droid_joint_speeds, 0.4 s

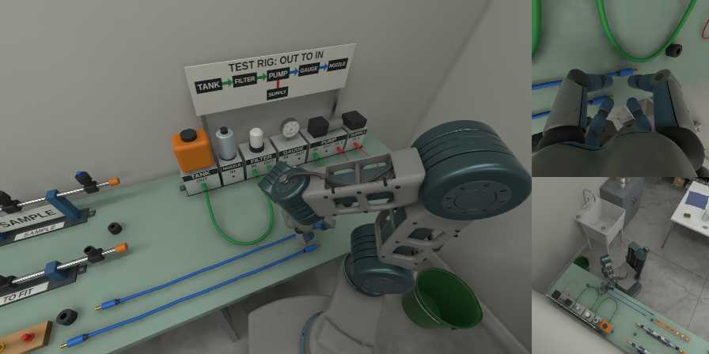R joints 35 -108 -8 137 43 67 151, 350 -2 66, 15 -42 -89, -46 -83 32, 41, tips 0 -30 157, 30 0 157, 0 30 157, -30 0 158. Torso joints 504. Base. Head -4 47. Camera 19 158 635, 68 -5 -73, -7 -100 0

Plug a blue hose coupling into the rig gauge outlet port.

[-0.09, 0.02, 0.15, 0.02, 0.15, -0.02, -0.01, 0.74, 0.000, 0.000, 0.000, 0.000, 0.000, 0.000, 0.000, 0.000, 0.000, 0.000, 0.000, 0.000, 0.000, 0.000, 0.000, 0.000, 0.00, 0.00]
